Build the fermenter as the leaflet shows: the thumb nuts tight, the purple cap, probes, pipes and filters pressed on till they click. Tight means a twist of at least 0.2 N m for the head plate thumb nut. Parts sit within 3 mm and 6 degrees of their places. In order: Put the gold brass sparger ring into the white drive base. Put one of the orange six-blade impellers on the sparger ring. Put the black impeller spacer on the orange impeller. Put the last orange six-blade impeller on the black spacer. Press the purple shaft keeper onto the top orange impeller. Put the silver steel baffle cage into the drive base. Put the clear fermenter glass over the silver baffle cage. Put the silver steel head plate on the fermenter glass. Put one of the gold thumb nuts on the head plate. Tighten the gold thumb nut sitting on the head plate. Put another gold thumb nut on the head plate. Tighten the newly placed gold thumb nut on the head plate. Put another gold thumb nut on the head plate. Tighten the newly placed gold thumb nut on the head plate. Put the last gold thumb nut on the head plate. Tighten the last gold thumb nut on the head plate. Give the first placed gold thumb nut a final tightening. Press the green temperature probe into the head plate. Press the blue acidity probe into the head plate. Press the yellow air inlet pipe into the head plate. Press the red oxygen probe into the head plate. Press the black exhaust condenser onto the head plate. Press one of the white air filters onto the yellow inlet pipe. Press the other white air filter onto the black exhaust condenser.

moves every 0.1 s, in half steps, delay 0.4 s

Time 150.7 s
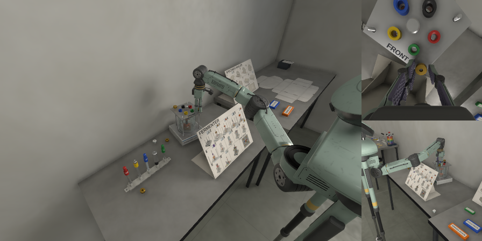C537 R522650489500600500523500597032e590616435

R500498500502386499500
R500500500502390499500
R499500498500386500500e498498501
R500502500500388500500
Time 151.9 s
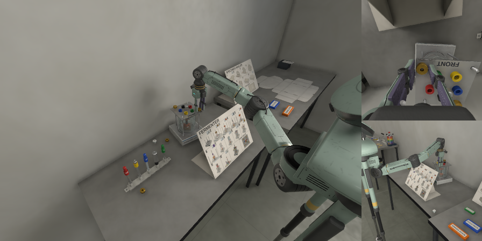C537 R522650489500600500420500440032e589617436

R501500502500614500500
R501500502500612500500
R501500502500612500500e499492498
R501500502500614500500
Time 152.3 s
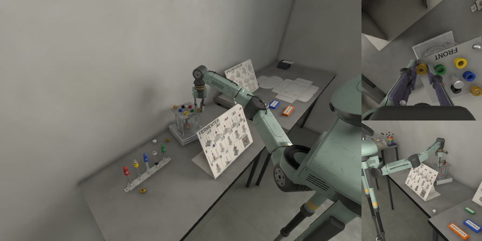C537 R522650488500600500400500496025e589618436

R501500502500614500500
R500500500500614500500e500496500
R500500500500612500500
R500500500500614500500
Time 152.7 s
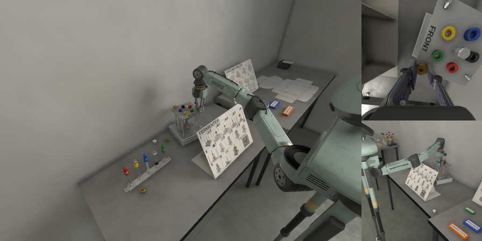C537 R522650488500600500430500571024e590617435

R498500501500612500500e499494498
R498500501500614500500
R498500501500614500500
R499500503500614500500e499494498
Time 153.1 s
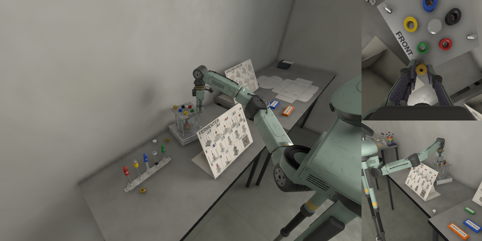C537 R522650488500600500505500600024e590616435

R499500503500612500500
R499500503501612502500
R499500503503610501500e502492499
R498500504502612499500
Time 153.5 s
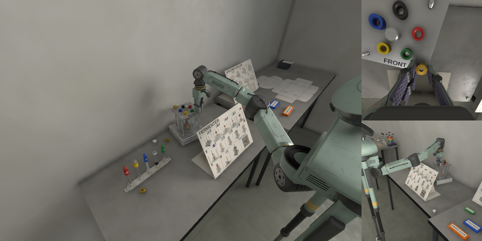C537 R522650488500600500577500563024e590616435

R498500504500616500500e499494496
R499500503501614502500
R501500504502612499500e501490497
R501500504502614499500
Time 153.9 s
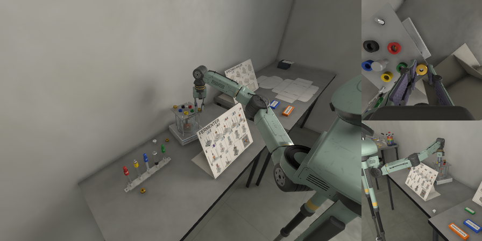C537 R522650488500600500599500487024e590614435

R500500504503614501500
R501500504502614499500e499492496
R501500504502604499500
R501500504502566499500
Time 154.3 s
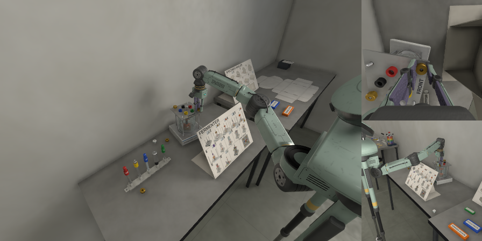C537 R522650488500600499557499418024e590613435

hold
R502500503503504501500
hold
hold
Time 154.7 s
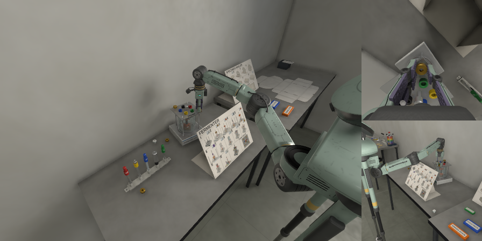C537 R522650488500600499480499402024e590612434

R501500504502454499510
R501500504502408499508e497500499
R502500503500388500500
R503500501500384500500
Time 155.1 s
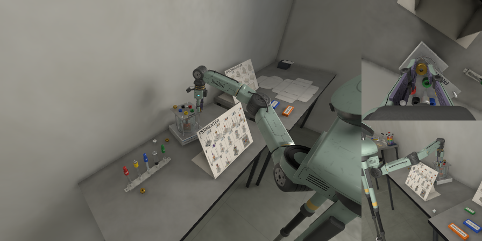C537 R522650488500600500469500405024e591612434

R500500500500388500500e501504502
R498500501500390500500
R499500498500388500500
R500502500500388500500e500502500
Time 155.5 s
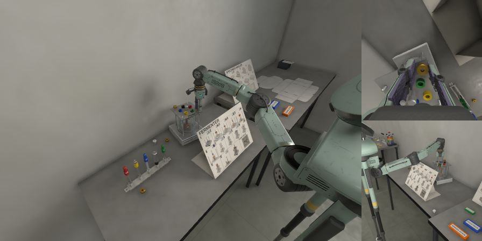C537 R522650489500600500522500402032e590612434

R500500500500388500500
R500498500500386500500
R500500500500386500500
R500502500500388500500e498500501
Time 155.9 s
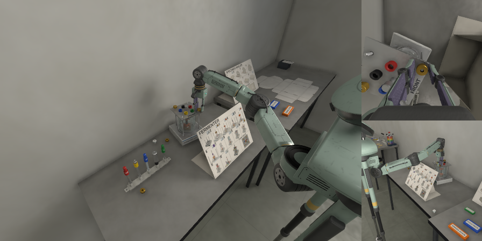C537 R522650489500600500587500450032e590614435

R500500500500386500500
R500498500500390500500
R500500500500390500500e503506501
R500500500500386500500
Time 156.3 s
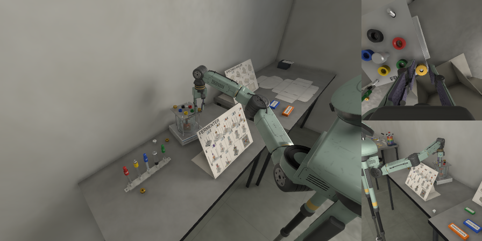C537 R522650489500600500596500529032e590615435

R500500500500386500500e500500500
R500502500500386500500
R500500500500388500500
R500500500500388500500e500502500
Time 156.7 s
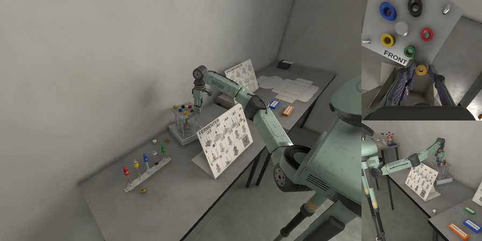C537 R522651489500600500543500590032e590616435

R499500498500388500500
R500500500500386500500
R500500500500388500500e500500500
R498500501500388500500
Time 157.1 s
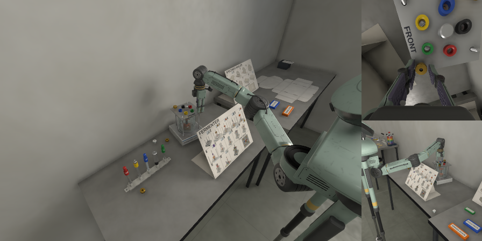C537 R522650489500600500462500592032e590617436

R500498500500388500500
R500500500500390500500e500502500
R500500500500386500500
R500500500500400500479
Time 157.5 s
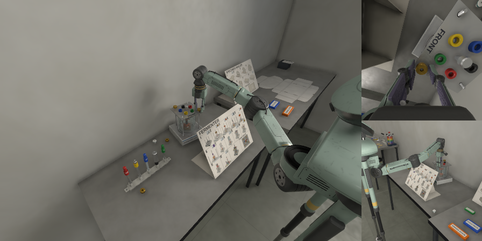C537 R522651489500600500406500535032e589617436

R500502500500480500500e504500499
R500500500500562500500
R500498500500604500500e499494498
R501498502500614500500
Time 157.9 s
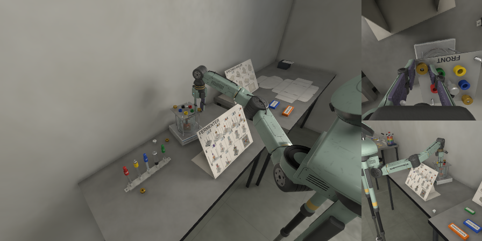C537 R522650489500600500411500454032e589618436

R501498502502616499500
R501498502502614499500e503494498
R501498502501612502500
R501498502500612500500
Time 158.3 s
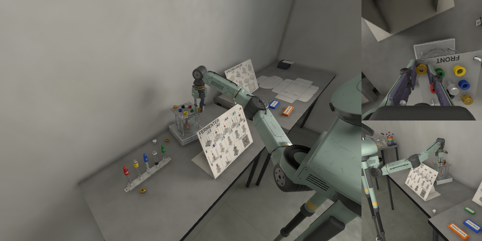C537 R522651488500600500403500475025e589618436

R501498502500614500500e503496498
R500498500502612499500
R500498500502612499500e501490497
R500498500500614500500
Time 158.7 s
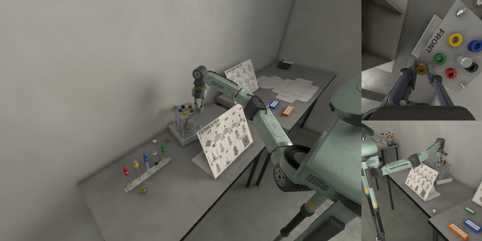C537 R522651488500600500416500555024e590617436

R500498500501612502500
R498498501503612501500e500494500
R498498501500614500500
R498498501500614500500
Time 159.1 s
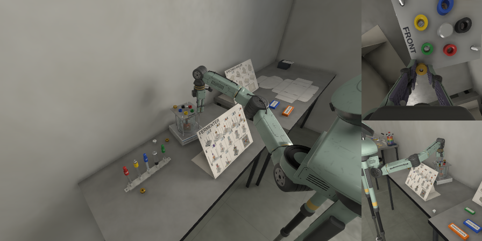C537 R522651488500600500484500599024e590616435

R498498501502612499500e501492497
R499498503503614501500
R499498503503614501500
R499498503502612499500e499490496
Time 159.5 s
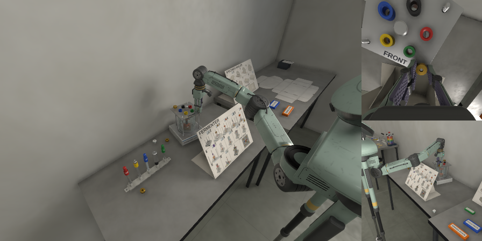C537 R522651488500600499562500578024e590616435

R498498504502612499500
R498498504502612499500
R499498503502614499500e499492498
R499498503502612499500
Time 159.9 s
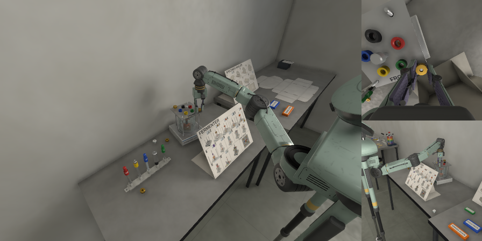C537 R522651488500600500600500507024e590615435

R501498504502612499500
R501498504502612499500e499492496
R501498504500614500500
R500498504500604500500e500490496
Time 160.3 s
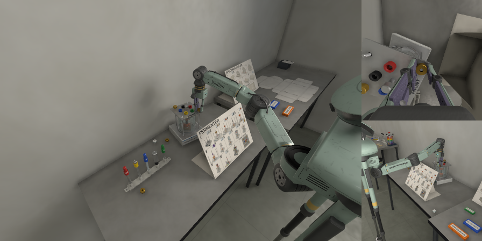C537 R522651488500600500572500431024e591614435

R501498504502566499500
R501498504500526500500
hold
hold
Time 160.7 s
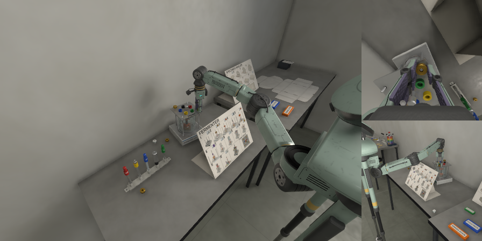C537 R522651488500600500498500400024e591613434

R502498503500454500510
R502498503500408500508
R502498503500390500500e500504500
R500498500500384500500
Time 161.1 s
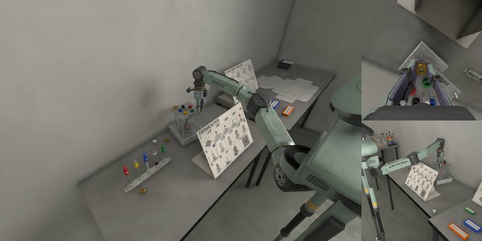C537 R522651488500600500469500405024e591612434

R500500500500386500500e500502500
R500502500500388500500
R500500500500388500500
R500500500500388500500e500504500
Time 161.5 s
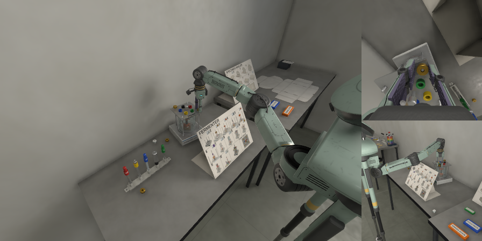C537 R522651489500600500521500402032e590613435

R500502500500388500500
R500500500500386500500
R499500498500386500500e500504500
R500500500500386500500
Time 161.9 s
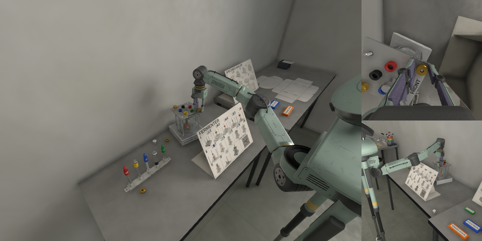C537 R522651489500600500587500450032e590614435

R500500500500388500500
R500500500500388500500e500500500
R500500500500388500500
R500498500502386499500
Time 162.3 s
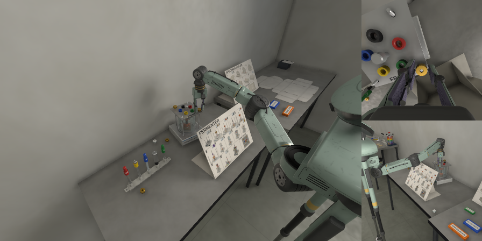C537 R522651489500600500596500530032e590615435

R500500500500388500500e500502500
R500502500500388500500
R500500500500388500500
R500500500500390500500e500502500
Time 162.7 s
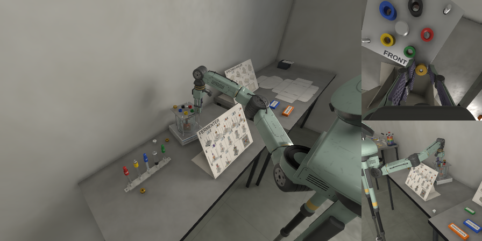C537 R522651489500600500542500591032e590616435

R500500500500390500500
R500500500500388500500
R499500498500386500500e498498501
R500500500500386500500
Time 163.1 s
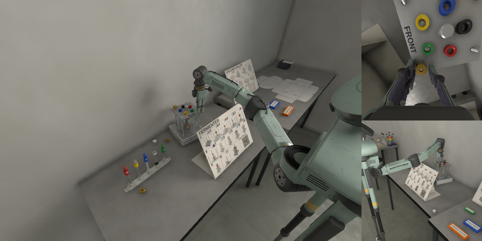C537 R522651489500600500461500592032e590617436

R500498500500388500500
R500500500500388500500e500502500
R498502501500388500500
R500500500500404500479
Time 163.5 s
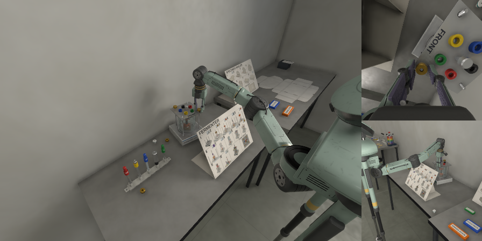C537 R522651488500600500406500534032e590617436

R500500500500478500500
R500500500500562500500e502494499
R500500500500606500500
R501500502500612500500
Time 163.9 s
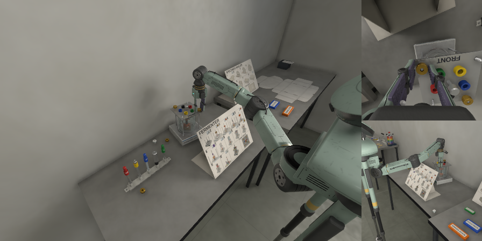C537 R522651489500600500411500454032e589618436

R501500502500612500500e500496500
R501500502500612500500
R501500502502612499500
R500500500502612499500e502494499
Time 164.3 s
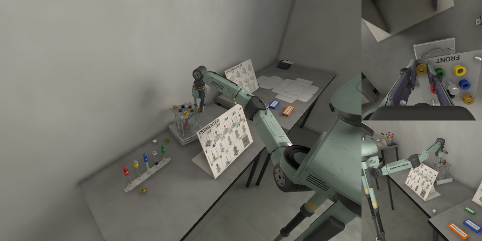C537 R522651488500600500403500476025e589618436

R500500500500614500500
R500500500500612500500
R500498500500614500500e497492499
R498498501500610500500
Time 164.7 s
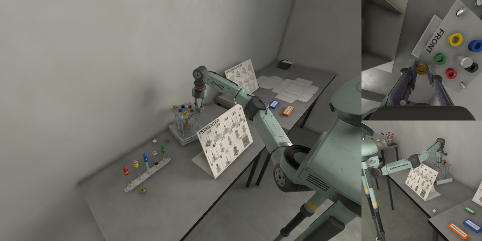C537 R522651489500600500416500555024e590618436

R498498501500614500500
R498498501500612500500e499494498
R498498501500612500500
R499498503501612502500
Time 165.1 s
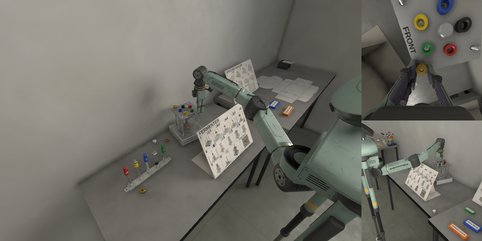C537 R522651488500600500484500599024e590617436

R499498503501614502500e502492499
R498498504501612502500
R498498504502610499500
R498498504502612499500e498494497
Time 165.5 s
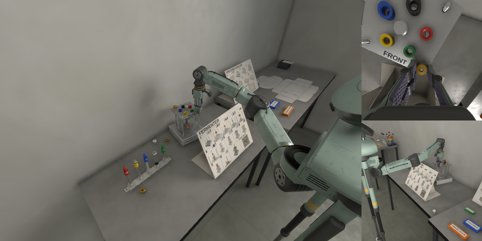C537 R522651488500600500562500578024e590616435

R498498504503614501500
R501498504503612501500e503488498
R501498504502612499500
R501498504502612499500
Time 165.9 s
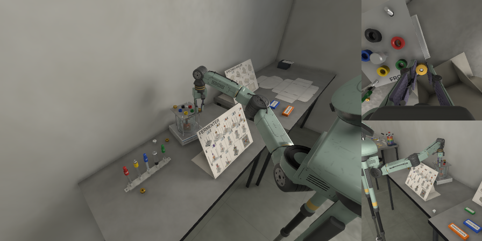C537 R522651488500600499600500508024e590615435

R500498504502612499500e500490496
R500498504502614499500
R501498504502612499500
R501498504502604499500
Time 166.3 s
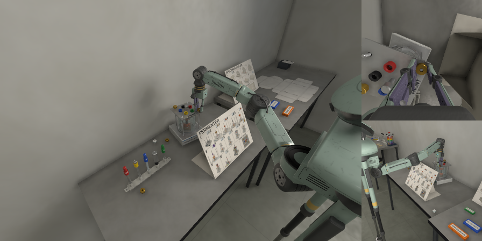C537 R522651488500600499572500431024e590614435

R502498503502568499500e501492497
hold
R502498503500504500500
hold
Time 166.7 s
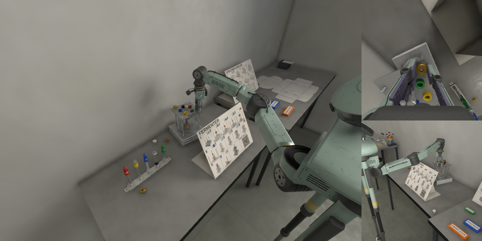C537 R522651488500600500499500400024e590613434

hold
R502498503502454499510
R502498503500408500508
R501498502500386500500e500502500
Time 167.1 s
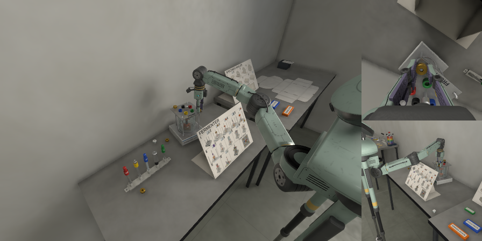C537 R522651488500600500469500405024e590612434

R500500500500386500500
R500498500500386500500
R500500500500388500500e499506503
R500500500500388500500
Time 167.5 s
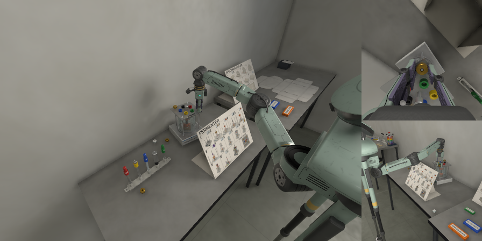C537 R522651489500600500500500400032e590613434

R502500499500388500500
R500502500500386500500e498502501
R500502500500390500500
R500498500500388500500
